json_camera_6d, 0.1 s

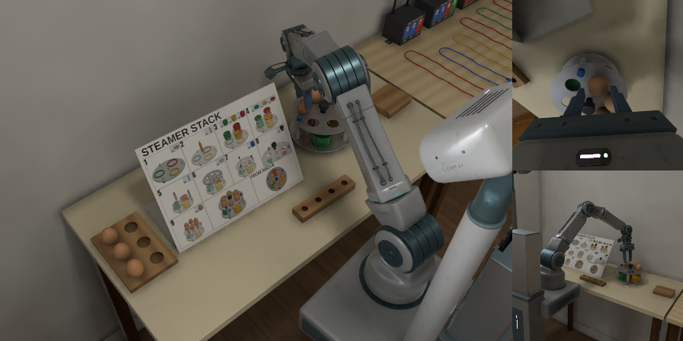R 141 -210 1593, 16 59 79, -39 -70 60, 48. Base. Camera 1187, 0 -66 -75
{"arm": {"position": [0.141, -0.210, 1.593], "rotation": [-0.907, 0.402, -0.121, -0.389, -0.696, 0.603], "gripper": 0.048}, "base": [0.000, 0.000, 0.000]}

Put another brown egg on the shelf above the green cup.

{"arm": {"position": [0.140, -0.227, 1.551], "rotation": [-0.886, 0.436, -0.161, -0.440, -0.674, 0.594], "gripper": 0.048}, "base": [0.000, 0.000, 0.000]}
